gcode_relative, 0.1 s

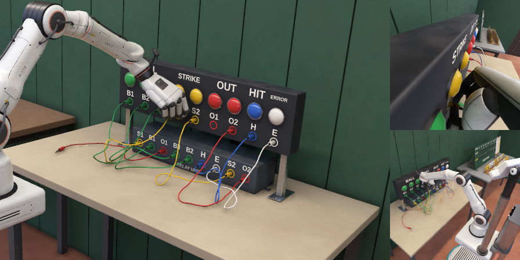R 807 -74 193, 45 7 -89, 1 -100 -7, 0, tips 24 50 155, 26 77 157, 9 64 89, -14 61 79, -32 59 72. Base. Camera -698 -1235 755, 78 55 -30, 60 -80 7

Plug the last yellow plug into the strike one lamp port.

G91 G1 X-0.9 Y0.1 Z0.0
M100 (thumb) -2.1 -6.5 4.5
M100 (index) -1.5 5.0 4.0
